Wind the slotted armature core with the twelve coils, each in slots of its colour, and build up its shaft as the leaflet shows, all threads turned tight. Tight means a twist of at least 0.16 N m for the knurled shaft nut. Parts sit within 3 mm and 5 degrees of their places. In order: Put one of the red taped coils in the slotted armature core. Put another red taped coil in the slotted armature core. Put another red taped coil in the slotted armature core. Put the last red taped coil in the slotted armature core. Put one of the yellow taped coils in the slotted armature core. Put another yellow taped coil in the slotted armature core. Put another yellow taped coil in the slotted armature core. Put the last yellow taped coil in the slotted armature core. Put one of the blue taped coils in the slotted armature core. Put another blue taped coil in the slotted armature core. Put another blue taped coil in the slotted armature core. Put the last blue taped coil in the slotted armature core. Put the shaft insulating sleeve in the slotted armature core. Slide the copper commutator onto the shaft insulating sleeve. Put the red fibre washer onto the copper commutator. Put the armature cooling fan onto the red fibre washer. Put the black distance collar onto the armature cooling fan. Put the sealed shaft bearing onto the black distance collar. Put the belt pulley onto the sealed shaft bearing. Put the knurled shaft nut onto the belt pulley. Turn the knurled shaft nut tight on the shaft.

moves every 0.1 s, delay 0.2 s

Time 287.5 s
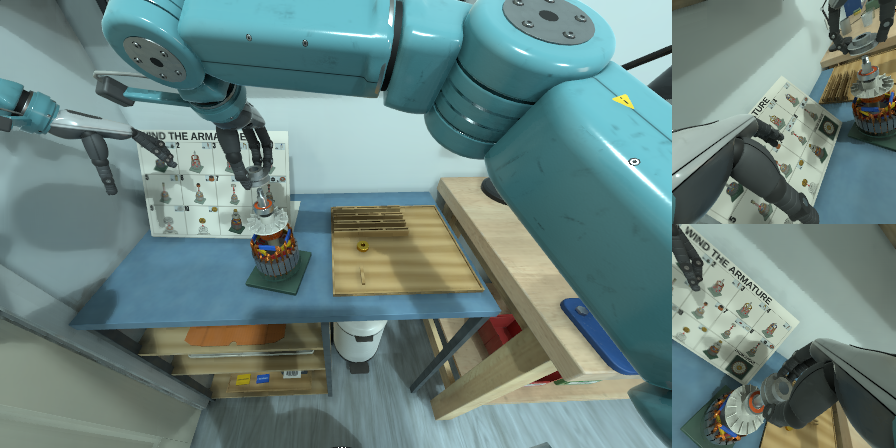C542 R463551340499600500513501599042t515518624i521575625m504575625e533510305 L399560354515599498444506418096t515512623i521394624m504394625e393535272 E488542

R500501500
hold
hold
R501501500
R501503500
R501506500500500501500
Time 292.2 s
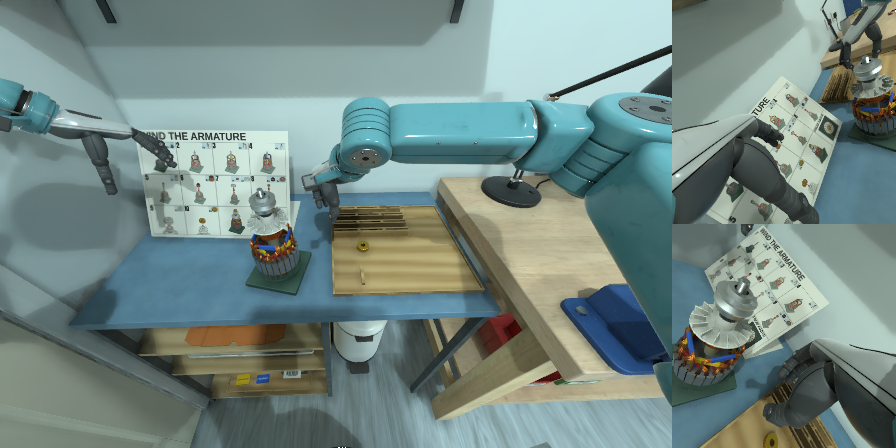C542 R497579348499600499452500588040t515519624i521574625m504575625e581529313 L399560354515599498444507418096t515512623i521394624m504394625e393535272 E488542

R533538513501471500500t500498500m500501500
R529536512501474500500
R523532509501479500500
R515524506501486499500t500499500e503511498
R508516503500492499500e501505499
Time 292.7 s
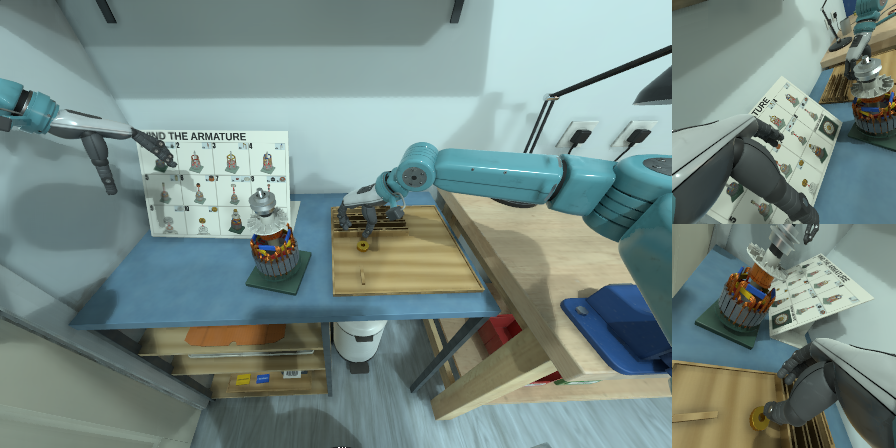C542 R514599355499600500414500551039t515520624i521574625m504574625e597543307 L399560354515599498444507418096t515512623i521394624m504394625e393535272 E488542

R504509501
R501504500500499500500
R500501500
hold
hold
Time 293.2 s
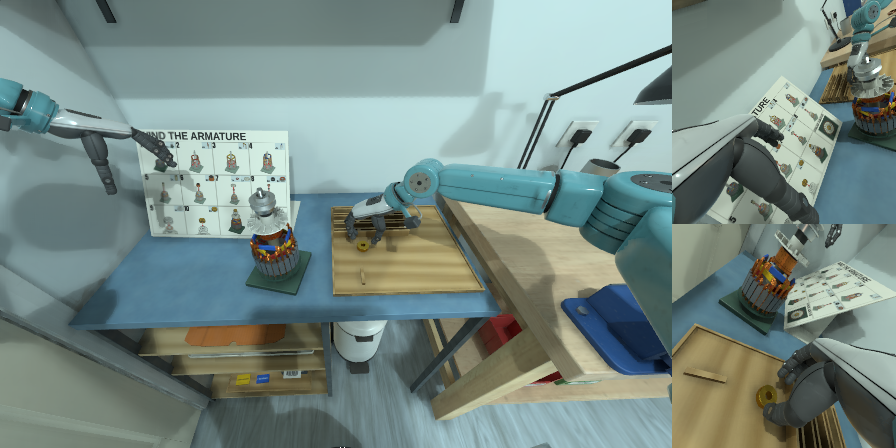C542 R518607357500600500408500539041t515519624i521575625m504575625e598546307 L399560354515599498443507418096t515512623i521394624m504394625e393534272 E488542

R500502500
R500505500
R500509500
R500512500
R500513500500499499500
R500513500t500503500i500497500m500497500
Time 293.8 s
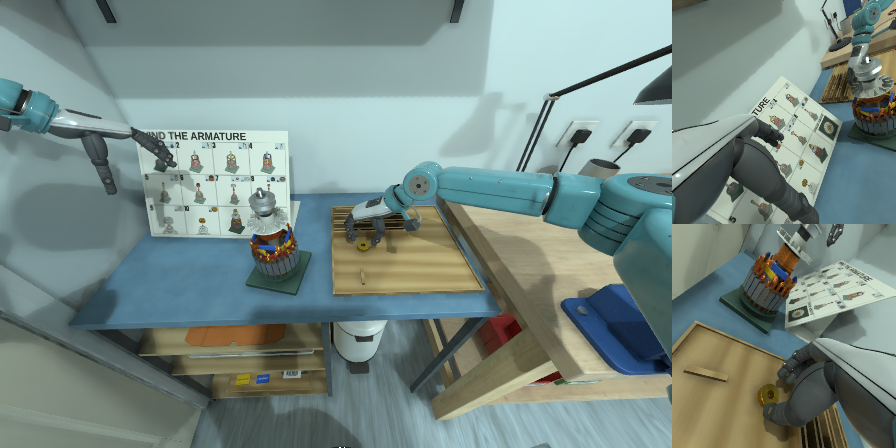C542 R518609357500600500408500539041t515519624i521575625m504575625e597547307 L399560354515599498444507418096t515512623i521394624m504394625e393534272 E488542

R499510500t500505500i500495500m500495500
R500507500t500505500i500495500
R500503500t500504500i500495500m500495500
R500501500t500504500i500495500m500495500
Rt500499500i500495500m500495500
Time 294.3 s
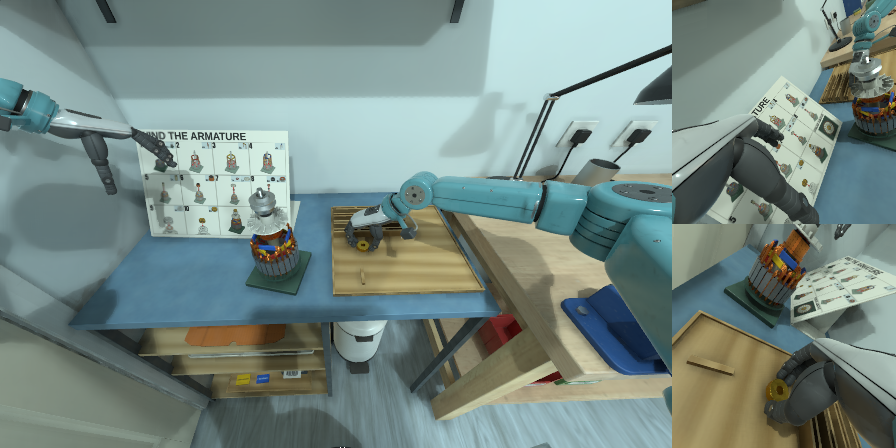C542 R518615357501600500407501538033t515523624i521571625m504571625e596550307 L399560354515599498443506418096t515512623i521394624m504394625e393534272 E488542

R500501500i500500499m500495500
Rt500505499i500497499m500499499
Rt501515497i500493498m500499499
R500499500t501517496i500491498m500498498
R500495500t501515497
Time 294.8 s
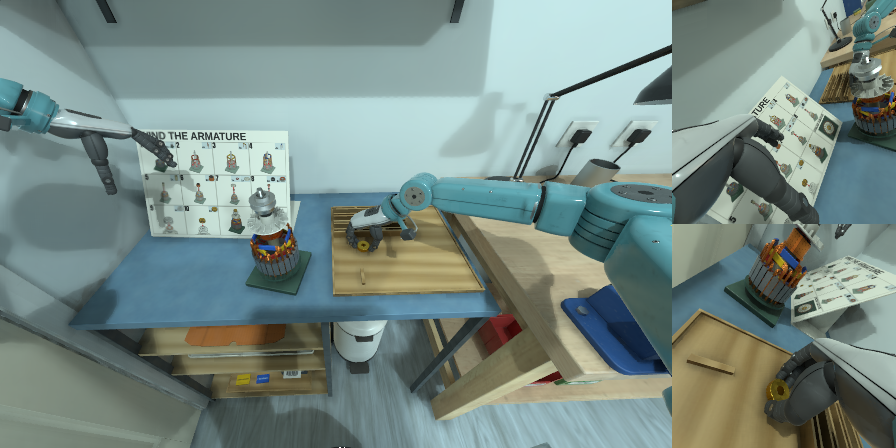C542 R518615357501600500407500538028t515523624i521567625m504566625e596550307 L399560354515599498444507418096t515512623i521394624m504394625e393534272 E488542

R500487500i499491498m501495499
R500480500i499490498
R500474500
R500471501t502516496i499489497m500494498e502485500
R500476500t502519495i499488497
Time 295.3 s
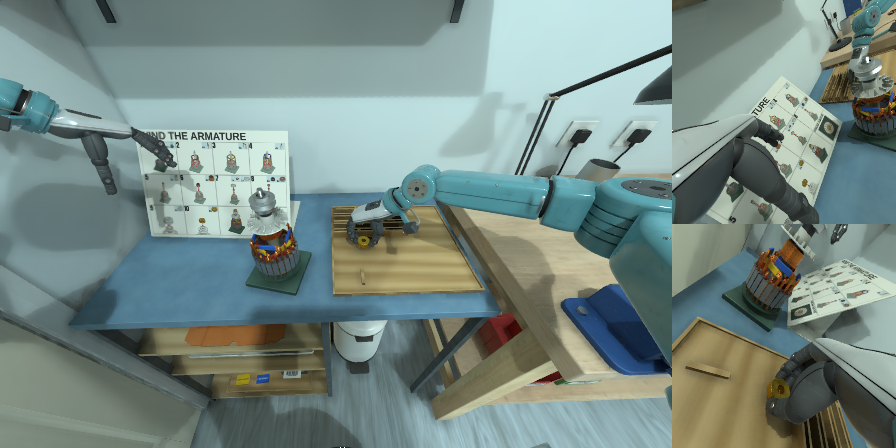C542 R518609357501600500407501538026t515526624i521567625m504567625e597548307 L399560354515599498443507418096t515512623i521394624m504394625e393534272 E488542

R500484500i499487496
R500492500
hold
hold
R498496499
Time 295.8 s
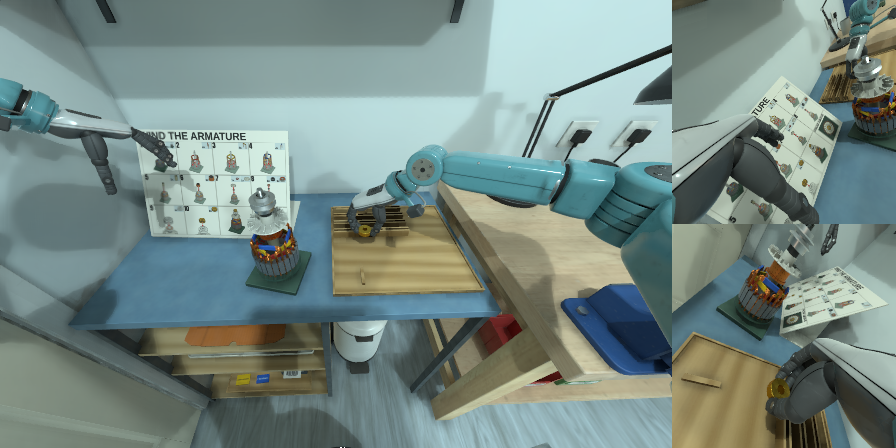C542 R518600357501600500407500538026t515526624i521567625m504566625e598543307 L399560354515599498444507418096t515512623i521394624m504394625e393534272 E488542

R496491499500499500500
R489482497500497500500
R482474495500496500500
R472466492500494500500
R465461489500492500500
R460459488500491500500e473479510
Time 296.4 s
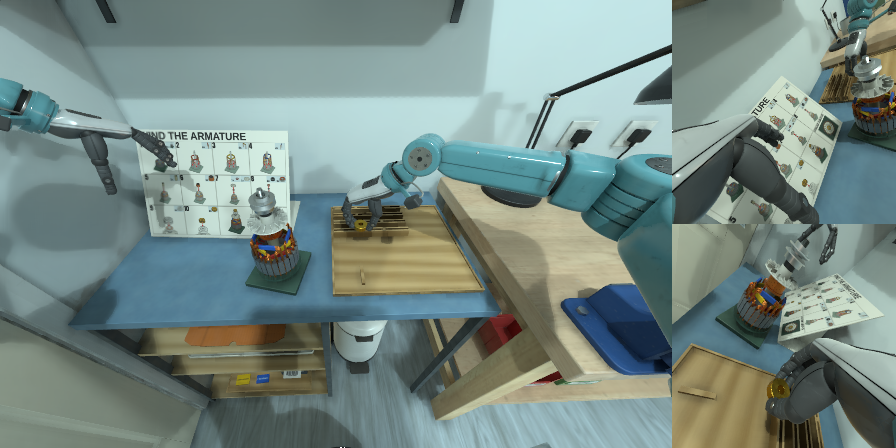C542 R514593356500600500406500535026t515526624i521567625m504566625e596541308 L399560354515599498443506418096t515512623i521394624m504394625e393534272 E488542

R458458488500490500500e468478510
R458458487500490500500e465479509
R458459487500490500500e463480507
R459459488501490500500
R459458488501490501500
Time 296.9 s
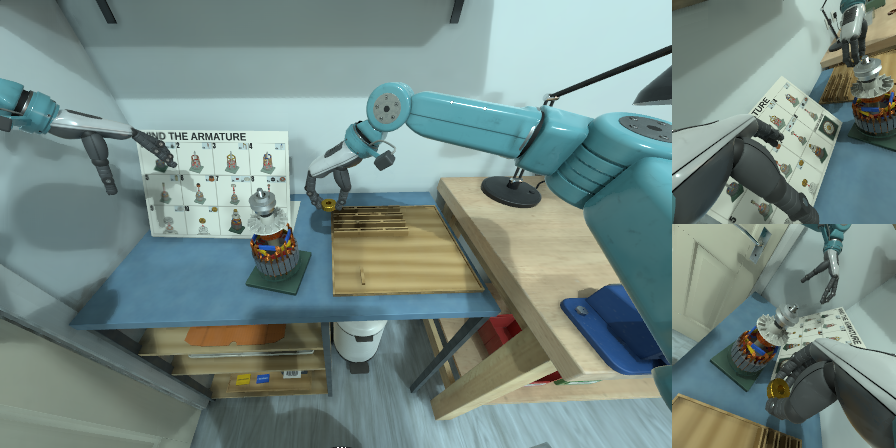C542 R494572349501600500402501519026t515526624i521567625m504566625e580531314 L399560354515599498444506418096t515512623i521394624m504394625e393535272 E488542

R459460487500491501500
R461463488500491500500
R466474490501492500500
R474487492501494500500
R484500495500496500500
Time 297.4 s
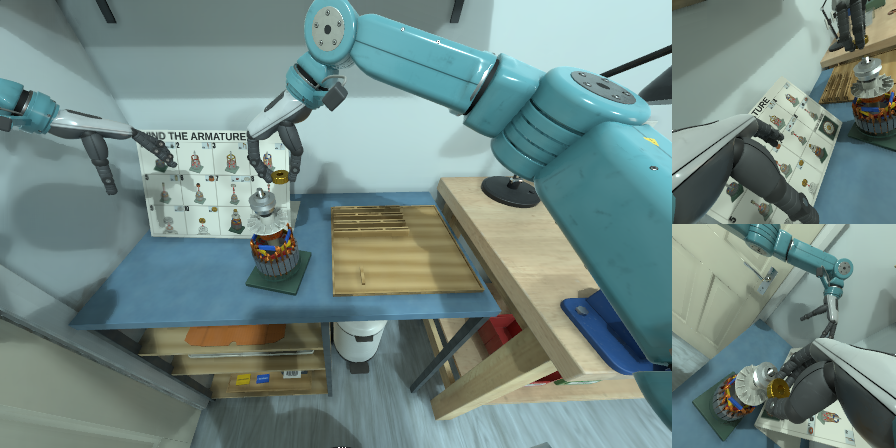C542 R472551343500600501400500501026t515526624i521567625m504566625e558521314 L399560354515599498444506418096t515512623i521394624m504394625e393535272 E488542

R491509498
R496512499e500503501
R499510499
R500505500
hold
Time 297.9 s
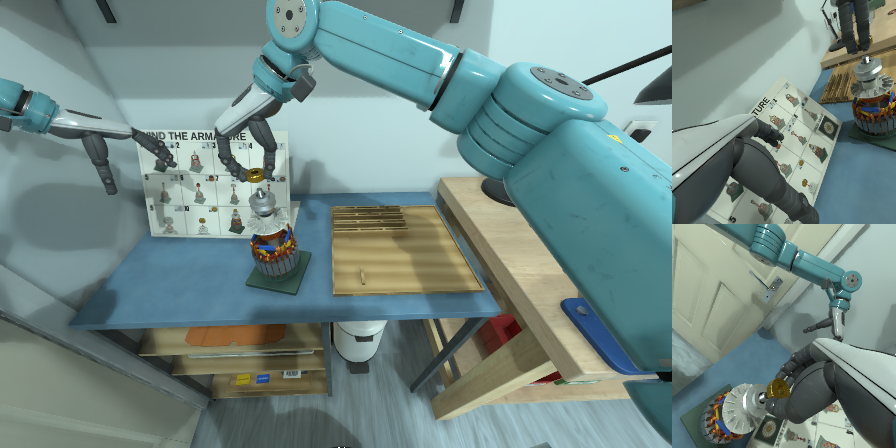C542 R464551340500600501400500494026t515526624i521567625m504566625e549521313 L399560354515599498444506418096t515512623i521394624m504394625e393535272 E488542

R500501500
hold
hold
hold
R501501501
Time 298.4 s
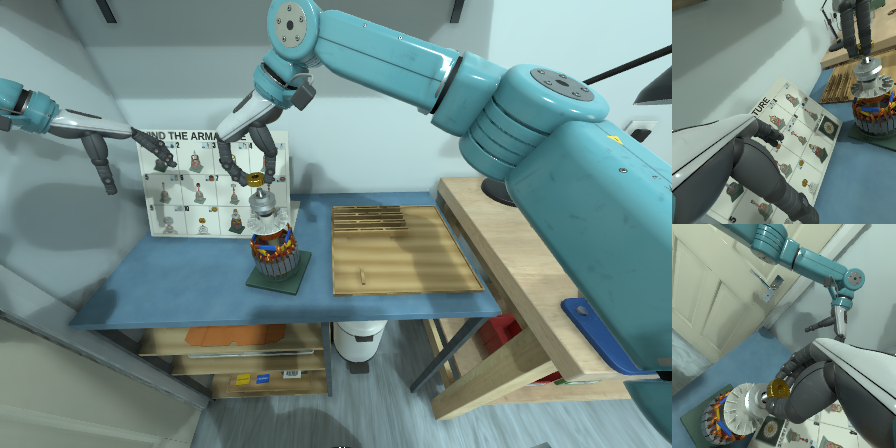C542 R464552340500600501400500494026t515526624i521567625m504566625e550522314 L399560354515599498443507418096t515512623i521394624m504394625e393534272 E488542

R501502501
R501504500500499500500
R501505500
R500505500
R500504500
R500504499
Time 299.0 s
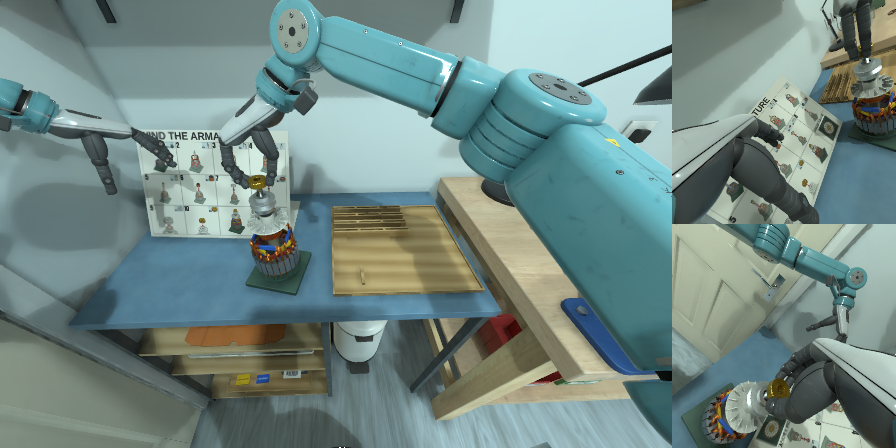C542 R464554340500600501400500494026t515526624i521567625m504566625e550523314 L399560354515599498444507418096t515512623i521394624m504394625e393535272 E488542

R500504500
R500504500
hold
R500501501
hold
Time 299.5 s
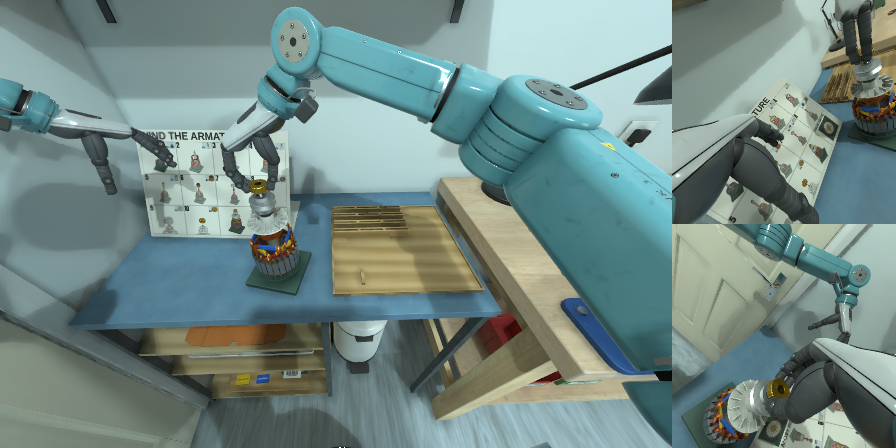C542 R464556340500600501400500493026t515526624i521567625m504566625e551524314 L399560354515599498444507418096t515512623i521394624m504394625e393535272 E488542

hold
R500501500500509500500
R500501500500520500500
R500500501500531500500e514481496
R500500501500538500500
R500500501500542500500
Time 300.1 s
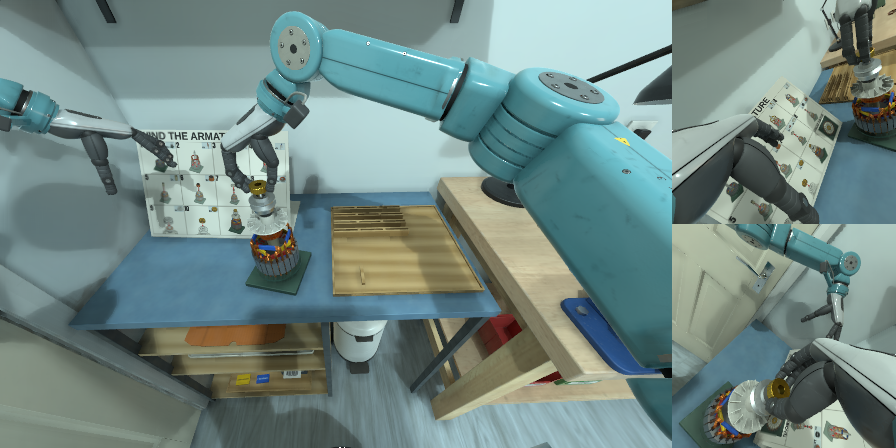C542 R464556340500600501401500513026t515526624i521567625m504566625e553522314 L399560354515599498443507418096t515512623i521394624m504394625e393534272 E488542

R500500501500542501500e496469487
R500500500500535501500
R500500500500526500500t501515496i499491497m500495498
R500501501500514500500t500505499i500497499m500498499
R500500501500505500500t500499500i500501500m500501500
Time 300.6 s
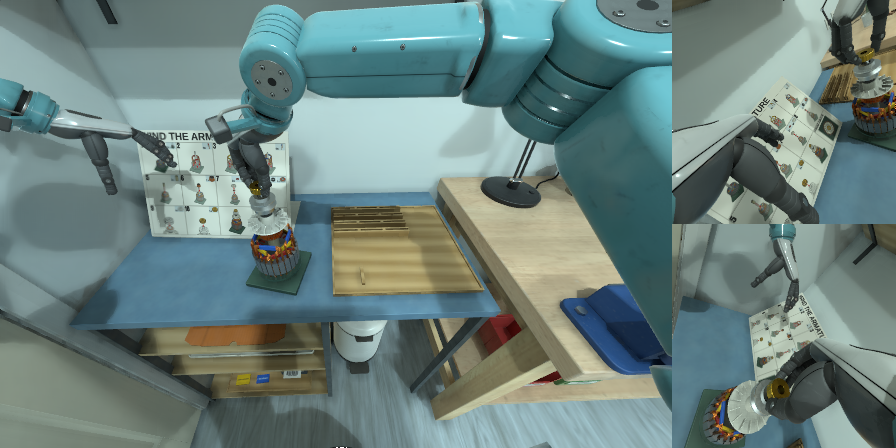C542 R464557340500600501431500573026t515526624i521567625m504566625e553508309 L399560355515599498444507418096t515512623i521394624m504394625e393535272 E488542

Rt500499500m500502500
Rt500499500i500502500m500502500
Rt500498500i500502500m500503500
Rt500495500i500506500m500506500
Rt500491500i500508500m500509500
Rt500494500
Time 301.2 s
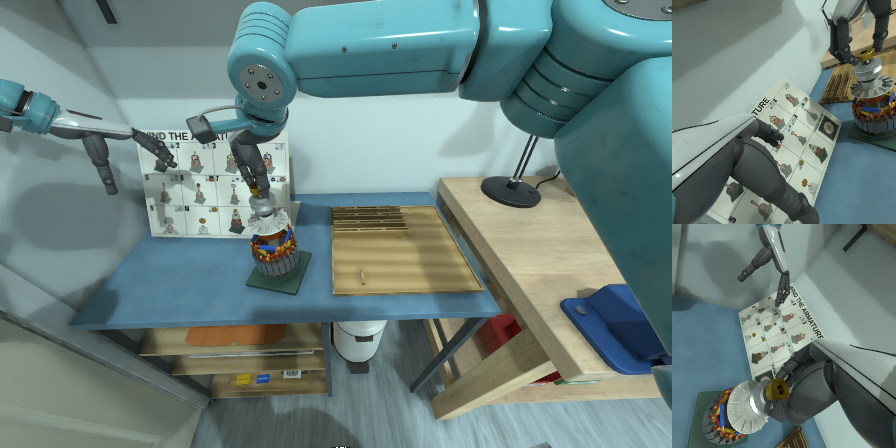C542 R464557340501600501438500578031t515523625i521569625m504568625e551507308 L399560355515599498443507418096t515512623i521394624m504394625e393535272 E488542

Rt500497500
hold
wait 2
R499500501
R497499503
R496499505
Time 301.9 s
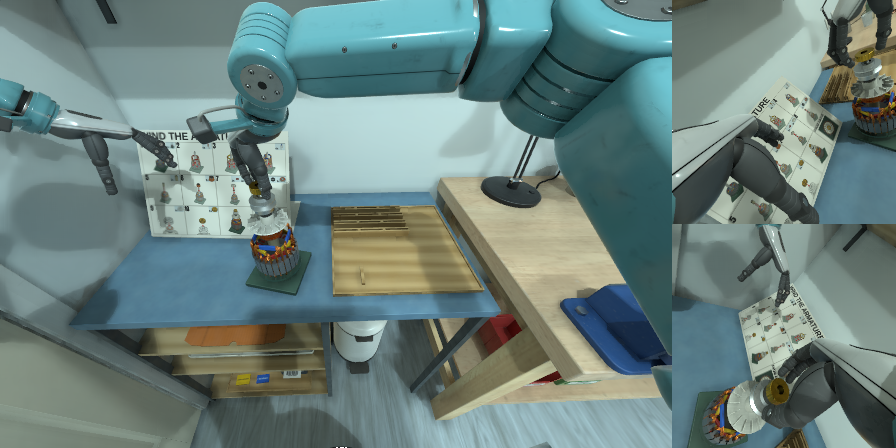C542 R464557340501600501437500578046t515516625i521577625m504577625e551507308 L399560355515599498444507418096t515512623i521394624m504394625e393535272 E488542

R496498506
R496498506499500501500
R495498505t500502500
R491499502
R488499500t501507499
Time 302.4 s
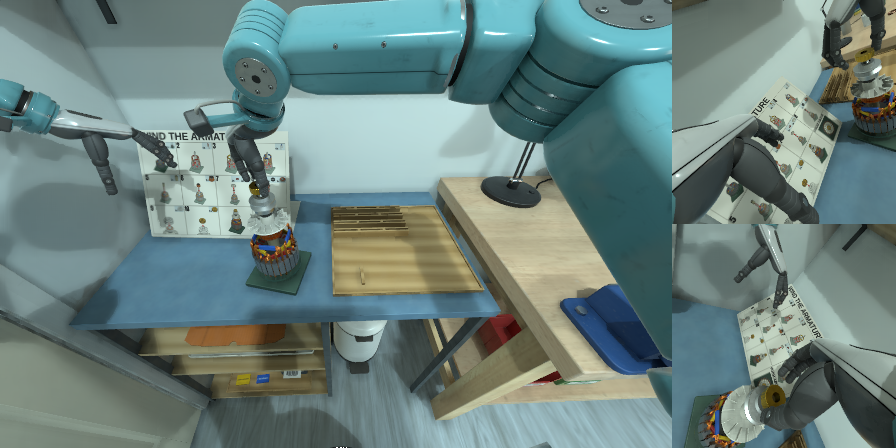C542 R462556343500600500438500578051t515512625i521577625m504577625e549508308 L399560355515599498444507418096t515512623i521394624m504394625e393535272 E488542

R486500501t502510499
R487500506t502513499
R490500512t501515499
R495500516t498515499
R502501516t496512499
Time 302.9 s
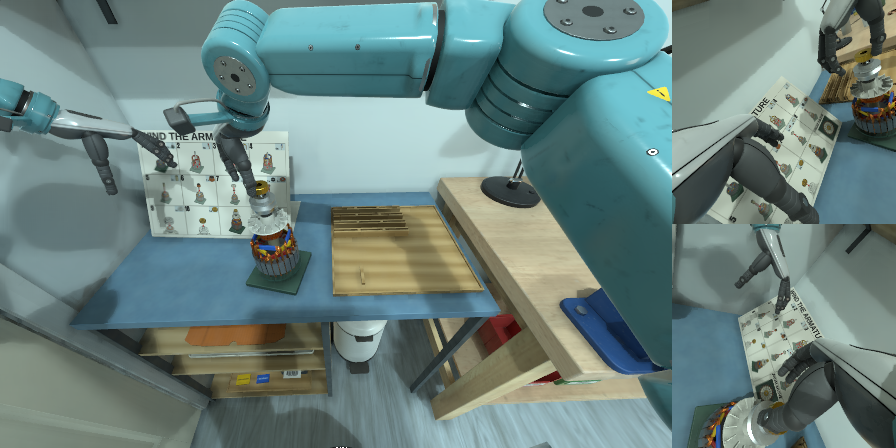C542 R456556344500600499437500578052t518511624i521577625m504577625e544509308 L399560355515599498444507418096t515512623i521394624m504394625e393535272 E488542

R508501515t494508499
R512500511t492503499e509498501
R513500505t494498500
R513500499t496495501
R512501494t498492501
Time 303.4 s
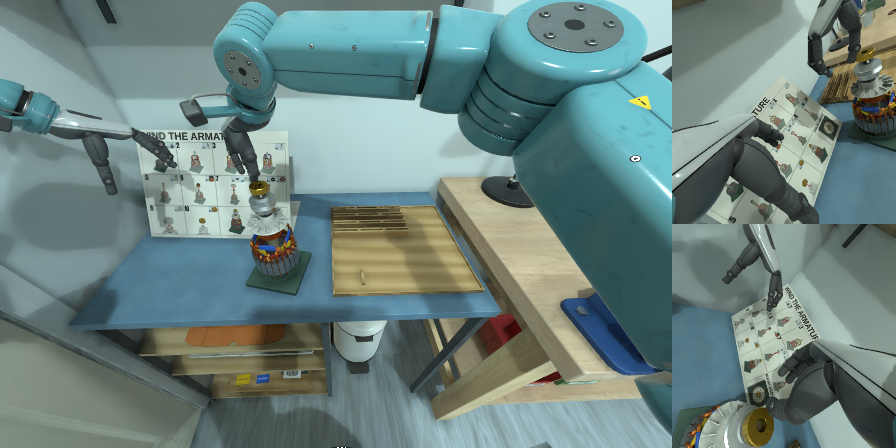C542 R458556350500600500438500578035t515527623i521577625m504577625e542511308 L399560354515599498443506418096t515512623i521394624m504394625e393535272 E488542

R509501490t500490501
R505501486t501487502
R499501484t503486502
R493501485t507487502
R488500488t510492501
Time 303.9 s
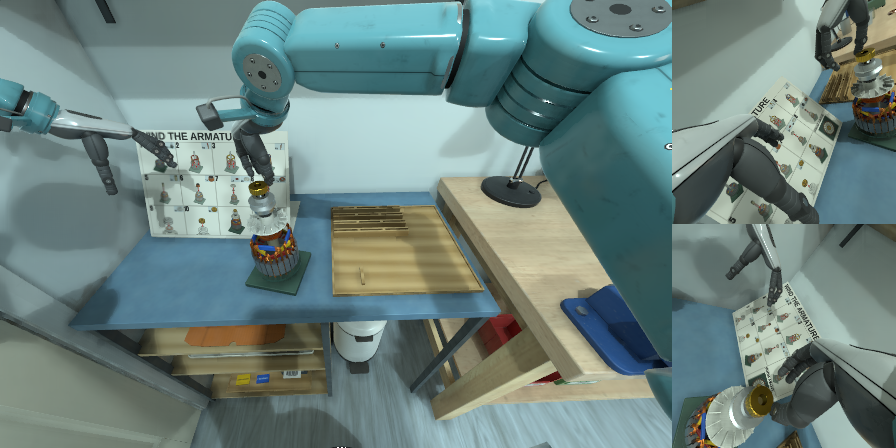C542 R463556347500600500438500578041t507521623i521577625m504577625e549509309 L399560354515599498443506418096t515512623i521394624m504394625e393535272 E488542

R485500493t511497501
R484500500t510503500
R486500505t507507500
R490500510t503509500
R495500513t499510500
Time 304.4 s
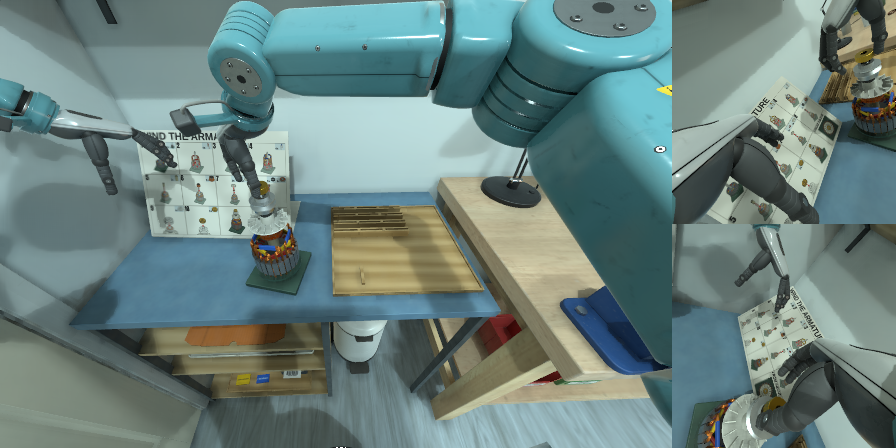C542 R457556343500600500437500578056t519506625i521577625m504577625e545509308 L399560355515599498444507418096t515512623i521394624m504394625e393535272 E488542

R501501514t497510500
R506501514t495510500
R512501512
R516501509t488505499e512497502
R517502502t486498500
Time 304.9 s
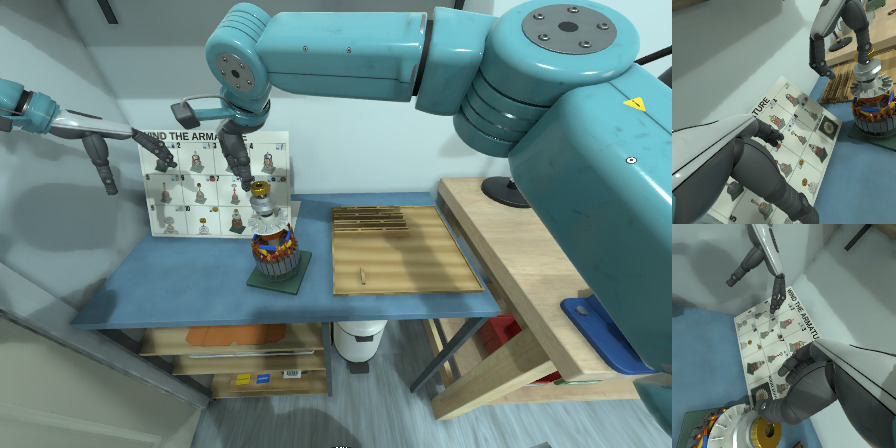C542 R456556349500600499438500578043t527520624i521577625m504577625e542511308 L399560355515599498444507418096t515512623i521394624m504394625e393535272 E488542

R515502495t487493500
R511502489t490488501
R506502486t495485501
R499501484t500485502
R495501486t503487501
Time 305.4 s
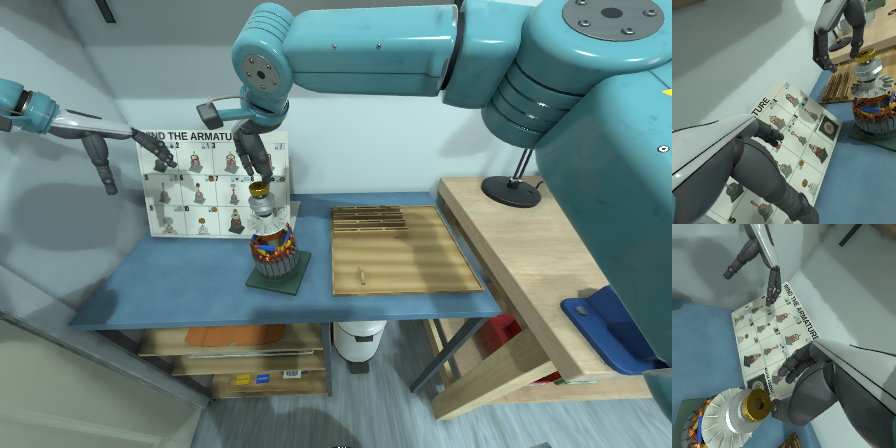C542 R463556348500600500438500578037t508525623i521577625m504577625e548509309 L399560354515599498443506418096t515512623i521394624m504394625e393535272 E488542

R494500490t507491501
Rt509496501
Rt509501501
Rt507504501
Rt506506501
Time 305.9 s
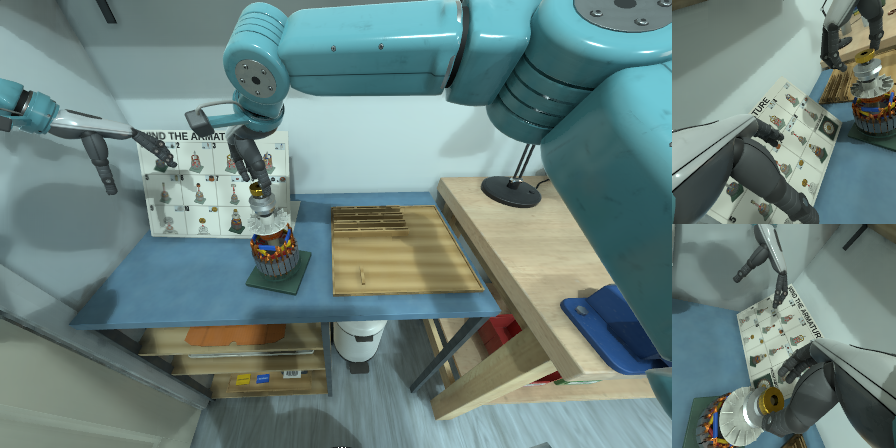C542 R461556343500600500437500578054t512508624i521577625m504577625e549508308 L399560354515599498444507418096t515512623i521394624m504394625e393535272 E488542

Rt505508500
Rt504509500
Rt503510500
Rt503511500
Rt503512499
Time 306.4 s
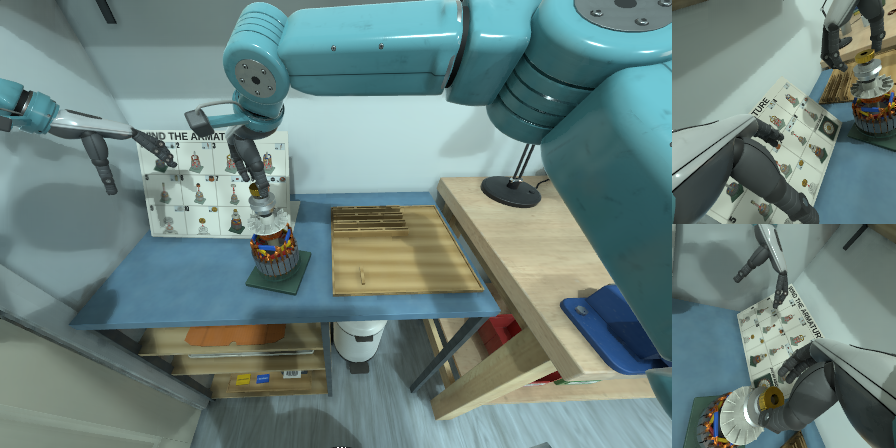C542 R462556343500600500437500578053t516510625i521577625m504577625e549508308 L399560354515599498443507418096t515512623i521394624m504394625e393535272 E488542

Rt502512499
Rt502513499
Rt501514499
Rt501514498
R496500501t501515498
R491500500t501516498
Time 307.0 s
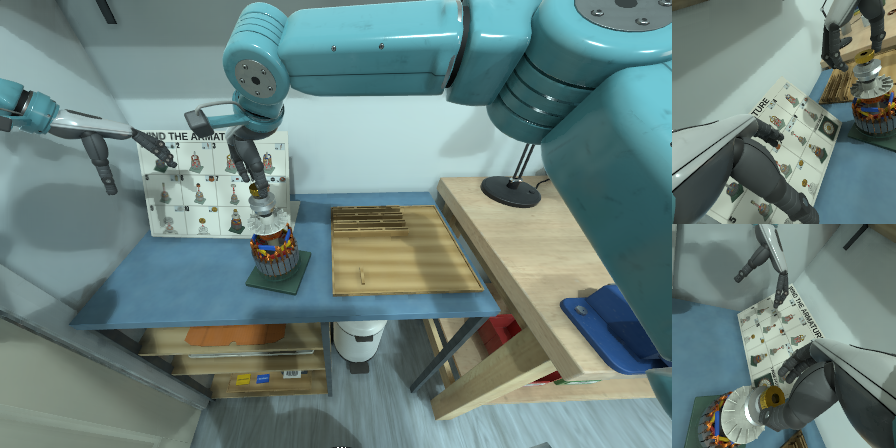C542 R462556343500600500437500578051t516512625i521577625m504577625e549508309 L399560355515599498443507418096t515512623i521394624m504394625e393535272 E488542

R486500502t501516498
R485500506t501517498
R488500511t499517498
R493500514t496513498
R499500515t494506499
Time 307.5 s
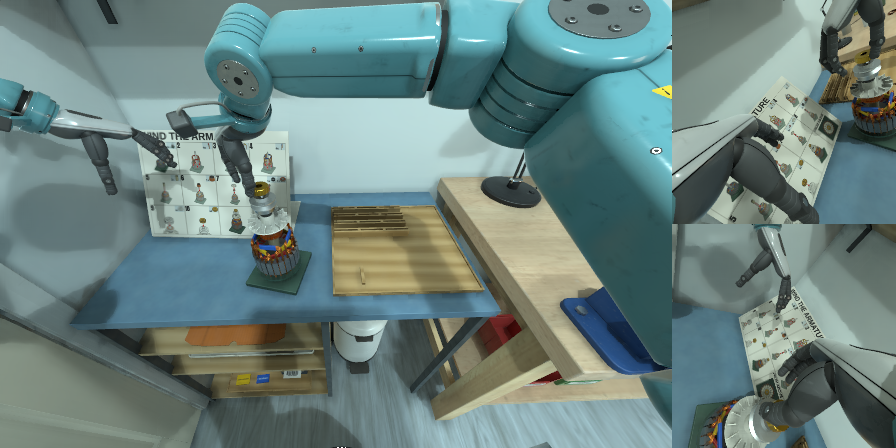C542 R457557343500600499437500578042t520520624i521577625m504577625e545509308 L399560355515599498444507418096t515512623i521394624m504394625e393535272 E488542

R503501513t495500500
R507501510t498492501
R511500507t500489502
R513500503t501488501e511495501
R513501497t500487501
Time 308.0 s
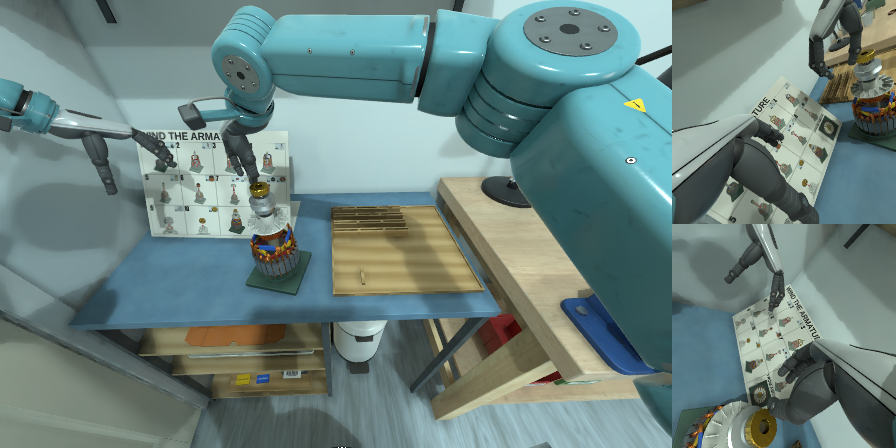C542 R457557349500600500438500578035t515527623i521577625m504577625e542512309 L399560354515599498444507418096t515512623i521394624m504394625e393535272 E488542

R512501491t499485501
R508501486t500483502
R502502483t502482502
R496501483t505485501
R491500486t508492501
